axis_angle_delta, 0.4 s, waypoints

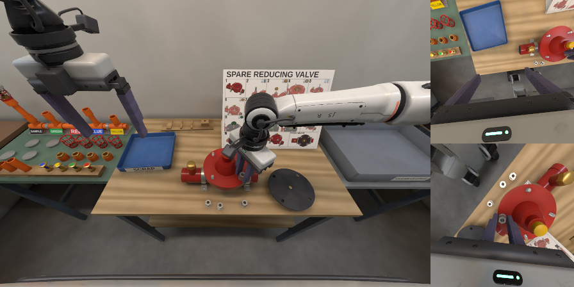R 395 -93 128, 0 0 -100, 84 54 0, 27. L 409 250 319, 0 0 -100, -1 -100 0, 128. Base. Head 0 48. Camera 149 0 563, 67 0 -74, 0 -100 0

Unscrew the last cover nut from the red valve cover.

right position: -0.1 0.0 0.0; rotation: -0.10 0.08 0.99 0.2; gripper: 0.0
left position: 0.1 0.0 0.0; rotation: -0.29 0.17 0.94 0.6
head: -0.2 0.0
